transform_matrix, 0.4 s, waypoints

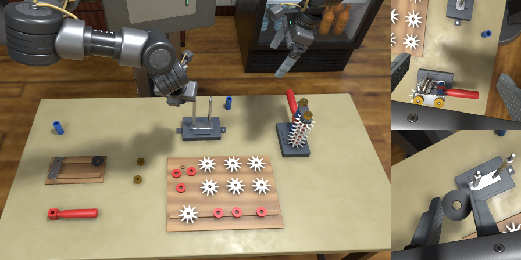R 383 -16 969, -45 23 -86, 47 88 -1, 34. L 437 245 1099, -10 -29 -95, -94 33 0, 110. Base. Camera 1020 -176 1672, -57 19 -80, 29 96 2
right matrix: -0.759 0.474 -0.447 0.383 0.413 0.881 0.232 -0.016 0.503 -0.009 -0.864 0.969; gripper: 0.034
left matrix: -0.313 -0.944 -0.103 0.437 -0.900 0.330 -0.286 0.245 0.304 0.003 -0.953 1.099; gripper: 0.110
base: 0.000 0.000 0.000

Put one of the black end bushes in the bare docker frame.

right matrix: -0.828 0.285 -0.483 0.381 0.245 0.958 0.146 0.074 0.505 0.002 -0.863 0.974; gripper: 0.024
left matrix: -0.024 -1.000 -0.010 0.453 -0.925 0.026 -0.379 0.273 0.379 0.000 -0.925 1.081
base: 0.000 0.000 0.001
